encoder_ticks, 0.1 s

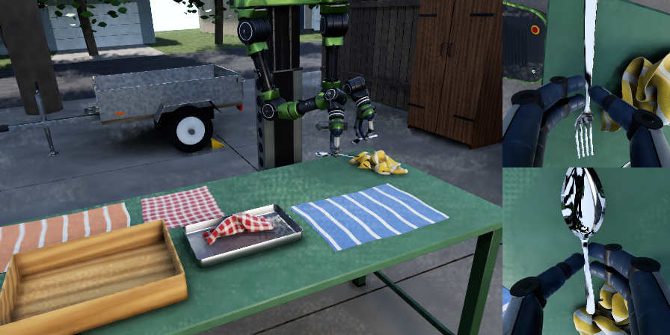R joints -26 11 101 -32 -86 -131, 540 -60 87, 0 0 -100, -88 47 0, 2, tips 0 -10 145, 12 9 146, -12 10 146. L joints -14 -8 124 -14 -79 -160, 454 154 99, 0 0 -100, 99 14 0, 3, tips 0 12 146, 12 -9 146, -12 -7 146. Torso joints 638. Base. Camera 1813 -954 673, -86 34 -39, 39 92 -5
1751,2173,3196,1687,1065,560,2,0,-10,145,12,9,146,-12,10,146,1884,1962,3462,1883,1148,232,3,0,12,146,12,-9,146,-12,-7,146,638,0,0,2048

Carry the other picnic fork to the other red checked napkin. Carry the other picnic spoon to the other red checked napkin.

1751,2131,3251,1735,1100,470,0,0,-4,143,12,4,144,-12,5,145,1902,1963,3467,1886,1144,227,0,0,6,143,12,-6,145,-12,-3,144,638,0,0,2048
